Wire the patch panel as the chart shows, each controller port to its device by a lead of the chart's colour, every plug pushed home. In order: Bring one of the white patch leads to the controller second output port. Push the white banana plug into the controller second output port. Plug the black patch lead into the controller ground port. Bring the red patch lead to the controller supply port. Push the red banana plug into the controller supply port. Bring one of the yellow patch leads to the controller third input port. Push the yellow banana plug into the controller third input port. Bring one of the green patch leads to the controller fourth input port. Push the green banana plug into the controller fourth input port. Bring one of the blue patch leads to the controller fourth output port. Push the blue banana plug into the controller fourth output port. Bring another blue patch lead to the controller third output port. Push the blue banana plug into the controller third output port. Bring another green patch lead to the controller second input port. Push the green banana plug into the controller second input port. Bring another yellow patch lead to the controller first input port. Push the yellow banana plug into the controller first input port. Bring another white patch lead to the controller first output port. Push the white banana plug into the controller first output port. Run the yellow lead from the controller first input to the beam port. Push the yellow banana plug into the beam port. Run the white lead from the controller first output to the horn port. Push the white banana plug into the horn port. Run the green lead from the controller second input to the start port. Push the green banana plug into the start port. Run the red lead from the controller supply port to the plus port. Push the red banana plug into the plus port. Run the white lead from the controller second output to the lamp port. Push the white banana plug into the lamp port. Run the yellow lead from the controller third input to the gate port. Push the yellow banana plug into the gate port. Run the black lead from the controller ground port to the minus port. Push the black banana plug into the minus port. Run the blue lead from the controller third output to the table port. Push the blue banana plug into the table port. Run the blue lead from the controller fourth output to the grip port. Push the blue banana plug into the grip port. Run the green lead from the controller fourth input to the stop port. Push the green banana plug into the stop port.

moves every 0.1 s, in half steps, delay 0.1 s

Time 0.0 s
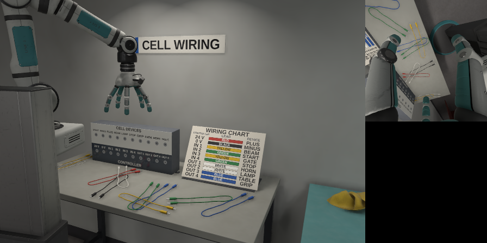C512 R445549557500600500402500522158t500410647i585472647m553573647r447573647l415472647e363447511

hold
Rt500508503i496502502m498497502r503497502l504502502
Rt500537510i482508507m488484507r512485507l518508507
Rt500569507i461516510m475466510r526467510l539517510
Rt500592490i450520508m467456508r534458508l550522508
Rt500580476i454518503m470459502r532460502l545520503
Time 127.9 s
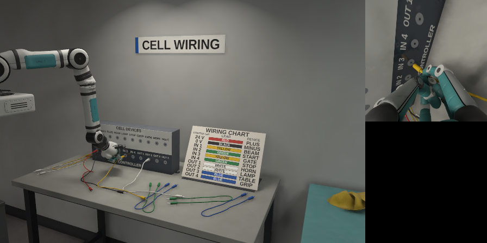C512 R409642670535568564422559480016t500528598i504495642m493489622r494502642l474492609e372499616

R502498506
R497500505
R496498507
R500496513
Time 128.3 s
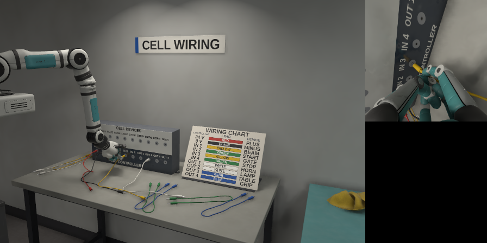C512 R408642671535568564422559480016t500528598i504495642m493489622r494502642l474492609e372500617

R507494515
R509492516
R509492514
R509492514
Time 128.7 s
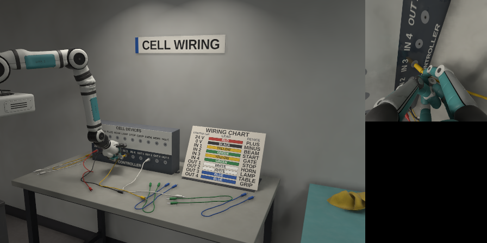C512 R409641674535568564422559480016t500528598i505497642m493489622r495504643l474492609e371499618

R509494516
R509496516
R507498517r505490492
R506496513r506490492
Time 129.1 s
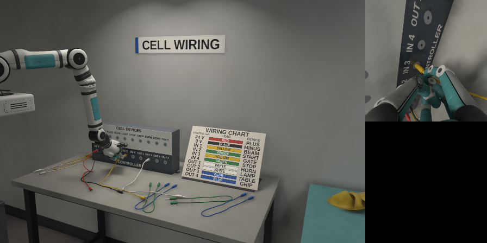C512 R410641676535569564421558480016t500528598i506498643m493489622r496505642l474492609e370500618

R507494510
R507496508
R504498505r506489492
R501500496
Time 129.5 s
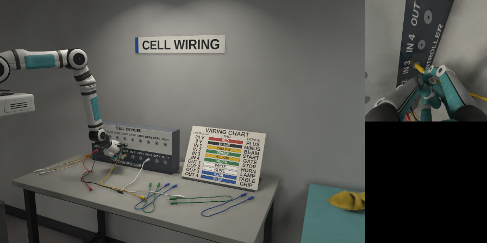C512 R410642676535569564421559480015t500529598i506498642m493489622r496505642l474492609e370500618

R496500489
R497500490
hold
Rr508492492
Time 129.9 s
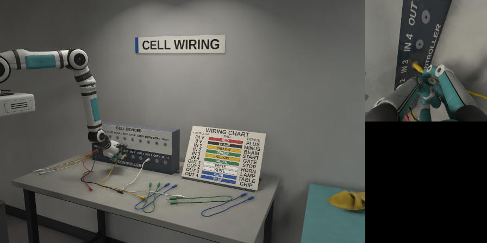C512 R409642674535568564422559480015t500528599i505495642m493489621r495501642l474492609e371500618

hold
hold
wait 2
Ri509500504r498509505
Rr497510505
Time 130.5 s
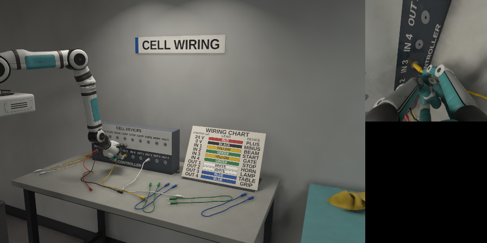C512 R410642674535568564422559480015t500529598i505495642m493489622r495501642l474492609e371500618

hold
R498498499i504500502
hold
hold
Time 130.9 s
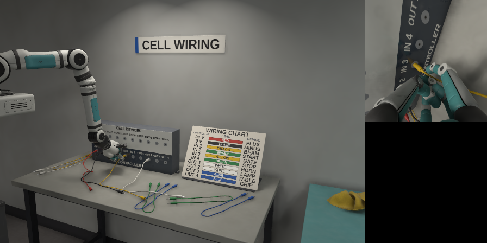C512 R409642674535568564422559480020t500528598i513495646m493489622r492511646l474492609e371500618

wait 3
R498478486
R499458471
R517452447499498498500
R535458424500496500500
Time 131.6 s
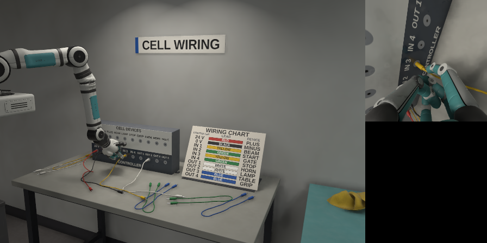C512 R409638671535568564422559480021t500528598i514495647m493489622r492511646l474492609e371495616

R554468408500494500500
R566480400498492501500
R569488397498492501500
R568492395499492502500
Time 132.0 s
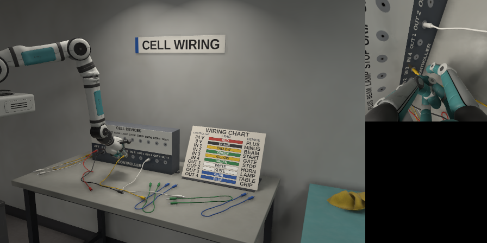C512 R422631650532569565423559476021t500529598i514495647m493489622r492511646l474492609e384488596

R566496396498490501500
R566498396498490501500
R567504398498490501500
R567510398498490501500
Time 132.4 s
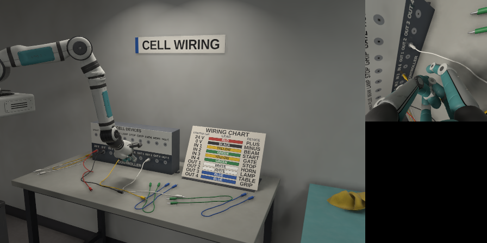C512 R435630630528569567424558470021t500528598i514495647m493489622r492511646l474492609e390489581

R566520400498492501500
R561530404498492501500
R550544418
R539554436500496500500
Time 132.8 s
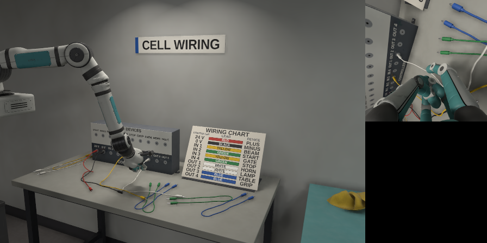C512 R449635609523570567426558465021t500528598i514495647m493489622r492511646l474492609e395497563

R522554464
R507544488498500499500
R499526498
hold
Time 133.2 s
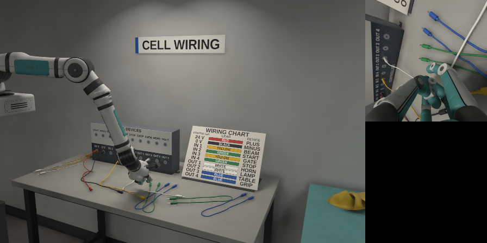C512 R455646600521571568427557463021t500529598i514495647m493489622r492511646l474492609e396511557

hold
hold
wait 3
R496498501
hold
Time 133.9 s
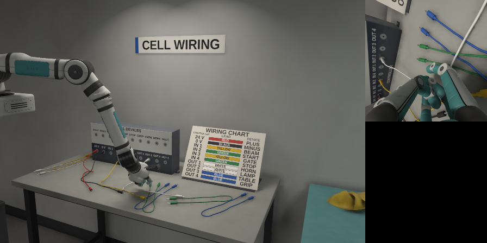C512 R455648600521571567427557463021t500529598i514495647m493489622r492511646l474492609e396512557

hold
R498496499
hold
R498500501
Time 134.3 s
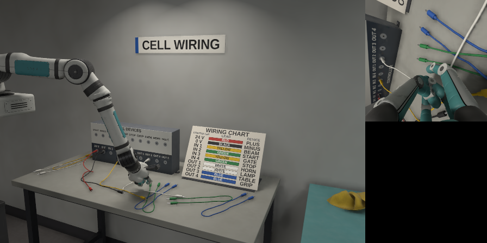C512 R455647600521571567427557463021t500528598i514495647m493489622r492511646l474492609e396512557

R505508509502502499500
R514520519502506499500
R521536527500508500500
R521542529500508500500
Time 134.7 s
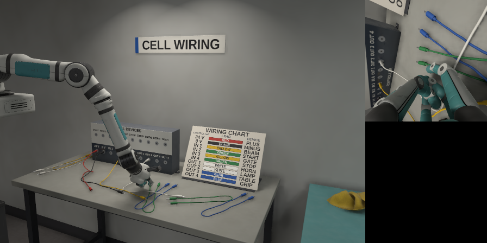C512 R458651603523570567426557466021t500529598i514495647m493489622r492511646l474492609e396515559

R512534519
R502518508
hold
R496504501i504502502r502504502
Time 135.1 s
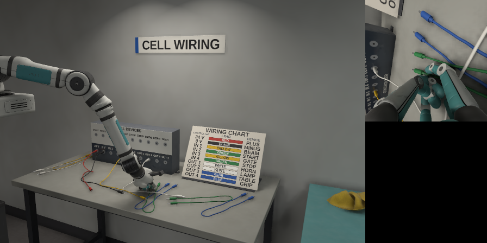C512 R460657606525570567425557468020t500528598i511494646m493489622r491509646l474492609e395524561

Ri506504503r502507502
Ri508505503r503509503
Ri510506504r504512503
Ri512506504r504513503
Ri514505504r503513503
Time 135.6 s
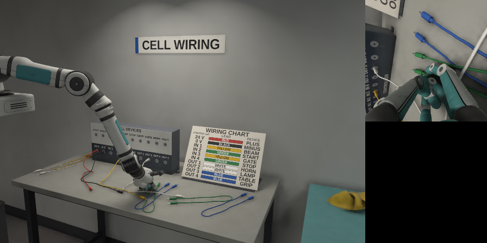C512 R461657606525570567425558468020t500529598i512496646m493489622r491510646l474492609e395524562

hold
hold
Ri492501498r504493498
Ri487503492r507489492
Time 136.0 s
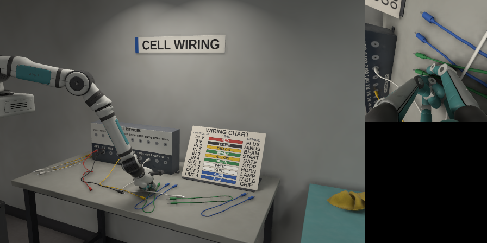C512 R461656607525570567425558468021t500528598i513497646m493489622r493512646l474492609e395524562

hold
Ri493502495r504495495
Ri493503495r506493494
hold
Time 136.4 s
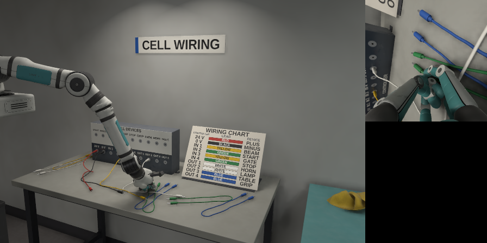C512 R460658606525570566425557468017t500528598i506497642m493489622r494505643l474492609e395525562

hold
hold
hold
hold
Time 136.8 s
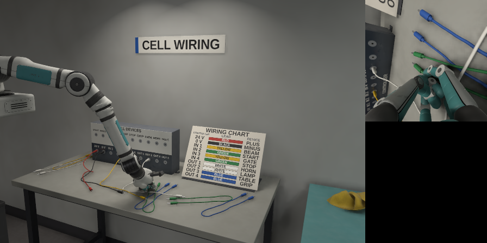C512 R460658606525570566425557467016t500529598i505496642m493489622r494504643l474492609e395524562

hold
R498478499
R494456500
R485430505
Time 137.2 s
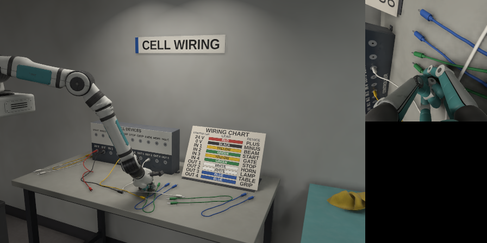C512 R460656606525570566425557467017t500528599i505496642m493489621r494504643l474492609e395523562

R470412511500502500500
R453400518
R435398526500502500500
R418414540500504500500
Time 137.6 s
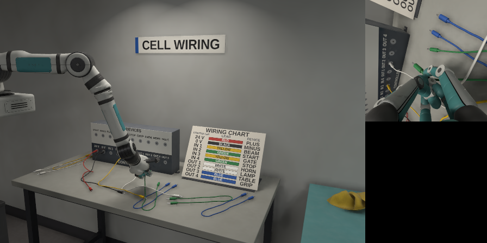C512 R454639609526570566425558468016t500529598i505496642m493489622r494504643l474492609e395502564

R404436555
R397466567502504501500
R400488577502504501500
R407506585500504500500
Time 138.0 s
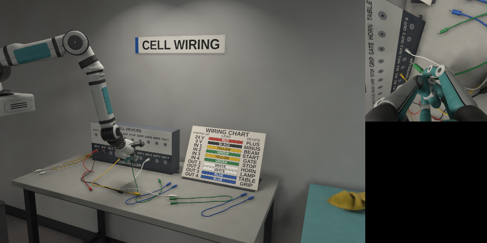C512 R432625622529570565423558472017t500528599i505496642m493489621r494504643l474492609e389482577

R420518594500504500500
R442536604
R466548607500502500500
R489552600500504500500
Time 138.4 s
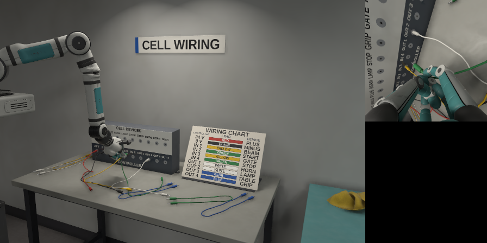C512 R419629640530571564423557473016t500529598i505496642m493489622r494504643l474492609e384485593

R504548587
R514538565
R515526543
R510512520
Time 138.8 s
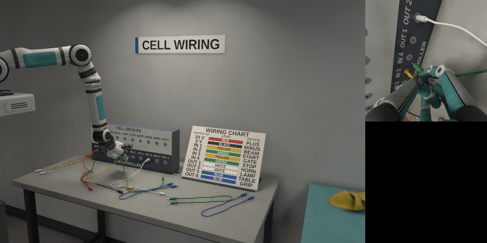C512 R419640660531571563422557474017t500528598i505496642m493489622r494504643l474492609e380497606

hold
R499498498
hold
hold
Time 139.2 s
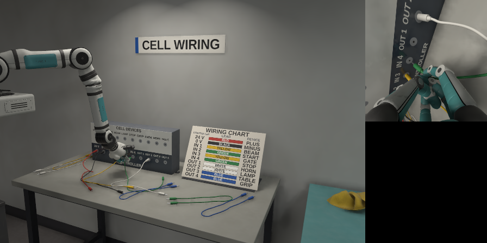C512 R420642662531571564422557474016t500529598i505496642m493489622r494504643l474492609e379499607

hold
hold
R499498498
hold
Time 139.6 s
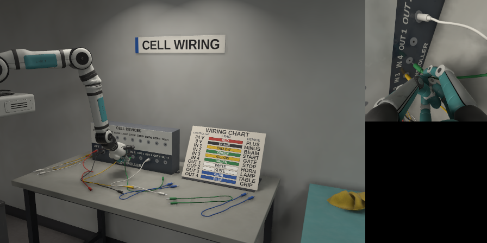C512 R420642662531571564422557474016t500528598i505496642m493489622r494504643l474492609e379499607

hold
R499498498
hold
hold
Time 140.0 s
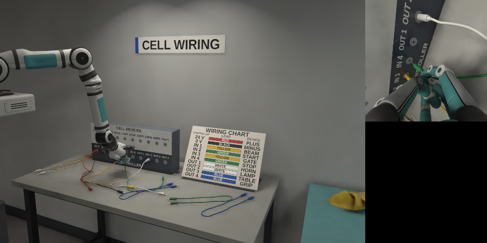C512 R420642662531571564422557474016t500528598i505496642m493489622r494504643l474492609e379499607

R501498504
R501496510
R502496512
R503498510
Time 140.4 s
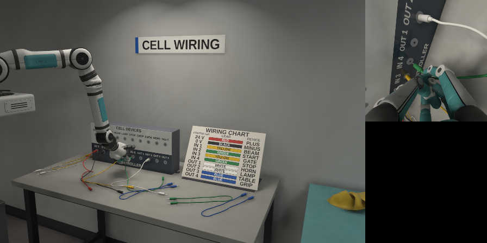C512 R421642663531571564422557475016t500529598i505496642m493489622r494504643l474492609e379499608

R502498508
R502498506
R500498506
R500500506
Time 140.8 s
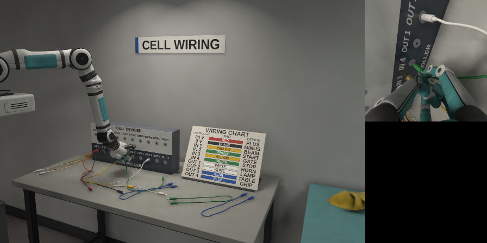C512 R421642666531571564422557475017t500528599i505496642m493489621r494504643l474492609e378500608

R501496510
R505494515
R507492517
R509492516
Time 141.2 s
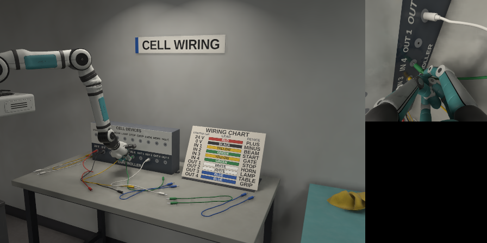C512 R422642668531571563422557474016t500529598i505497642m493489622r495505643l474492609e378500609

R509492514r506492494
R509492514r506491493
R507494515
R507496515r506490492
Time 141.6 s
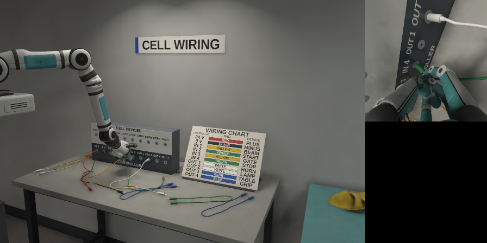C512 R423641669531571563422557474016t500528599i507499642m493489622r496506643l474492609e377500610

R506496513
hold
R505496509i490501494
R504498505
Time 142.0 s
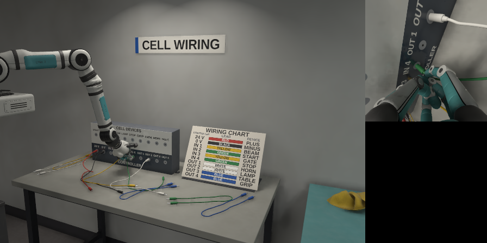C512 R423641670531571563422557474016t500529598i507499642m493489622r497506642l474492609e377501610

R499498496i489502493r506490492
R496500489
R497500490r507490492
Ri490504493r508491492
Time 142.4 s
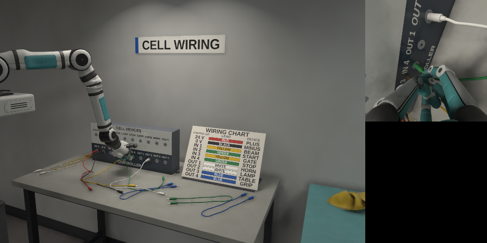C512 R423642669531571564422557474016t500528598i505497642m493489622r495504642l474492609e378501610

hold
R497496497
hold
hold
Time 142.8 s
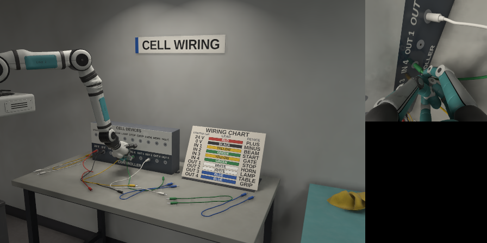C512 R422642669531571564422557475016t500529598i505497642m493489622r495504642l474492609e378501610

Ri509499505r497508505
hold
hold
hold
hold
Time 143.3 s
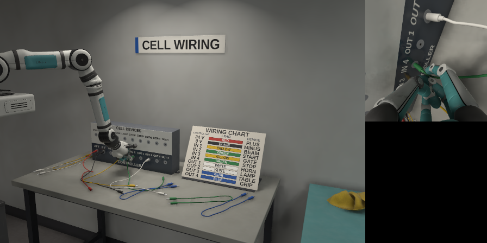C512 R422642669531571564422557475020t500528598i512496646m493489622r492510646l474492609e378500610

hold
hold
hold
hold
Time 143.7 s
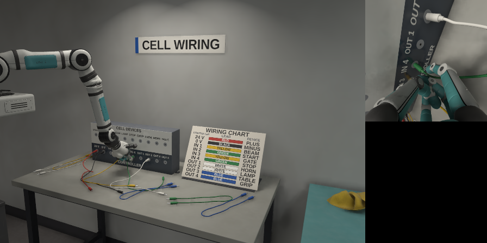C512 R422642669531571564422557475021t500529598i513496646m493489622r492511647l474492609e378501610

hold
hold
hold
hold
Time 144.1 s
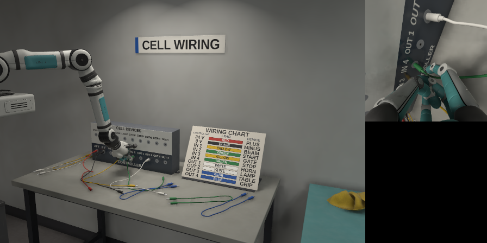C512 R422642669531571564422557475021t500528598i513496646m493489622r492511647l474492609e378501610

hold
hold
R495480489
R492462480
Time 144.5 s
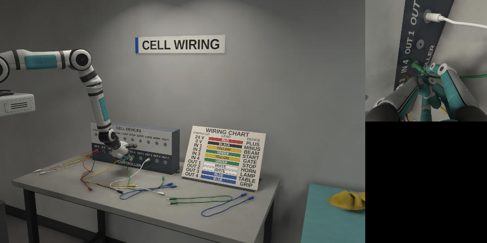C512 R422642668531571564422557474021t500528598i513496646m493489622r492511647l474492609e378501610

R485444465
R478438455
R478446456
R484462467
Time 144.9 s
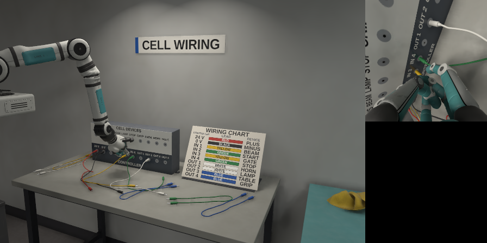C512 R419630661531571564422557475021t500529598i513496646m493489622r492511647l474492609e378489606

R491480484
R496494495
hold
hold
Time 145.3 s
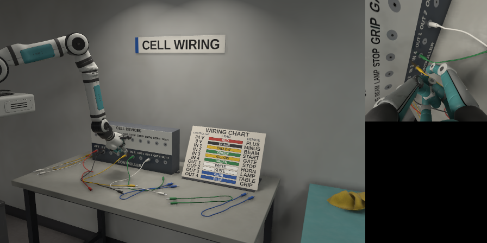C512 R417626658531571564422557475021t500528598i513496646m493489622r492511647l474492609e377483604

hold
B500496500
B500488500
B500479500
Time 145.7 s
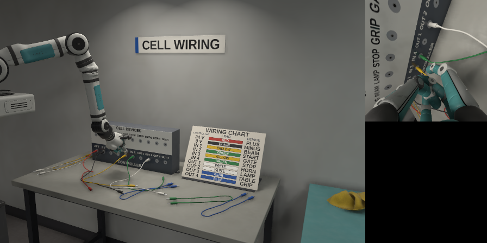C512 R418626657531571564422557474021t500529598i513496646m493489622r492511647l474492609e378483604

B500470500
B500462500
B500455500
B500450500
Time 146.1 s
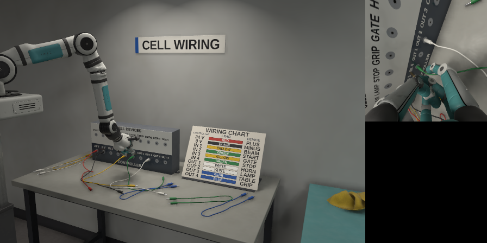C512 R431626651531571564422557475021t500528599i513496646m493489621r492511647l474492609e389483598

B500444500
B500440500
B500436500
B500434500
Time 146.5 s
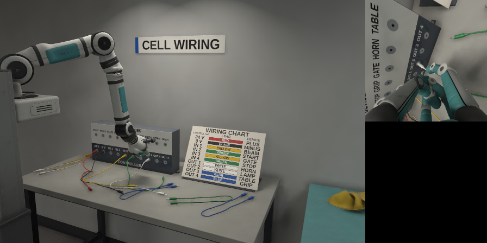C512 R453626641531571564422557475021t500529598i513496646m493489622r492511647l474492609e410483588

B500433500
B500433500
B500434500
B500437500
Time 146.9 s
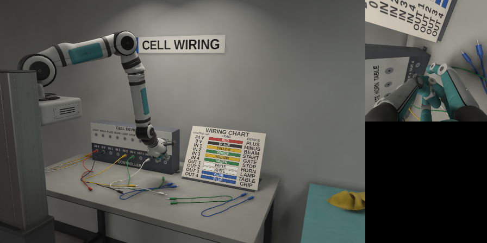C512 R483627627531571564422557475021t500528599i513496646m493489622r492511647l474492609e443483573

B500440500
B500444500
B500450500
B500457499
